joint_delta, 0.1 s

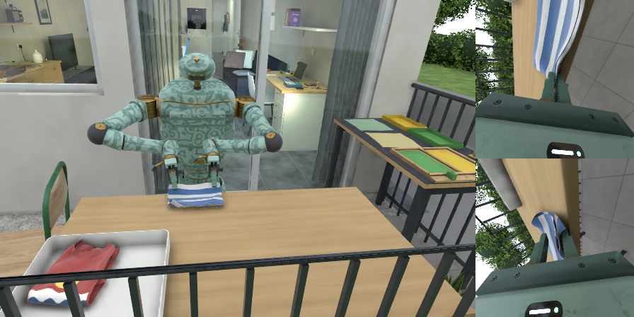R joints 100 36 -116 136 37 -102 52, 516 -99 808, 83 17 -53, -53 -1 -85, 27. L joints 94 21 -111 133 63 -137 75, 487 66 803, 85 1 -53, -53 0 -85, 5. Torso joints 175. Base. Camera 1584 5 1461, -89 13 -43, 12 99 4

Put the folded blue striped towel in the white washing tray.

R501507497502494506497500 L500500500500501500500499 B500500500
